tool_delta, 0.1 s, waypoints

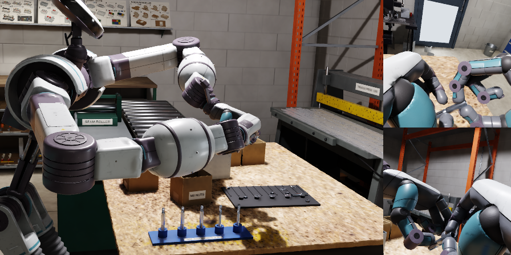R 180 384 1558, 9 67 74, 61 -62 49, 0, tips 24 45 132, 27 70 135, 9 55 80. L 175 399 1574, 12 71 -69, -98 -2 -19, 7, tips 24 -39 133, 27 -78 135, 8 -54 92. Base. Camera 615, 1 21 98, 100 -4 0

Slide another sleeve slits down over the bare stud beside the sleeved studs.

R490490491500500500500t501507497i501493497m500499501 L483497445500499500499t500500500i500501500m501499499 B500500501
